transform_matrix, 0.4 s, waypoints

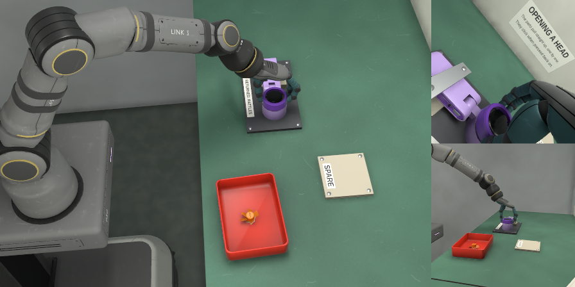R 550 162 59, 2 -4 -100, 100 0 2, 45, tips 12 9 105, 18 67 105, 3 67 105. Camera 439 -635 979, -2 60 -80, 100 -6 -7
matrix: -0.002 1.000 0.020 0.550 0.999 0.003 -0.037 0.162 -0.037 0.019 -0.999 0.059; gripper: 0.045; thumb: 0.012 0.009 0.105; index: 0.018 0.067 0.105; middle: 0.003 0.067 0.105

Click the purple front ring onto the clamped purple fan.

matrix: -0.003 1.000 0.020 0.550 0.999 0.004 -0.037 0.163 -0.037 0.020 -0.999 0.045; gripper: 0.030; thumb: 0.016 0.048 0.092; index: 0.017 0.043 0.099; middle: 0.003 0.051 0.101
